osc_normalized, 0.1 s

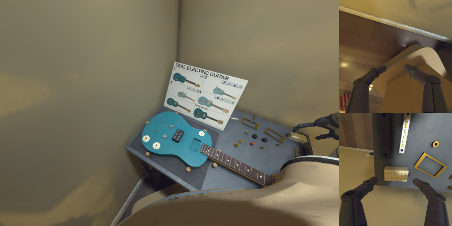R 135 -804 828, 11 -11 -99, 71 70 0, 81, tips 0 -49 146, 0 48 147. L 50 330 431, 0 0 -100, 84 -54 0, 40, tips 0 28 146, 0 -28 147. Base. Head -20 49. Camera 94 -29 1343, 62 -23 -75, -34 -94 0

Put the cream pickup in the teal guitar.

[0.000, 0.000, 0.000, 0.000, 0.000, 0.000, -0.29, 0.000, 0.000, 0.000, 0.000, 0.000, 0.000, 0.000, 0.000, 0.000, 0.000, 0.000, 0.000, 0.37, 0.000, 0.000, 0.000, 0.000, 0.000, 0.000, 0.000, 0.000, 0.000, 0.000, 0.000]
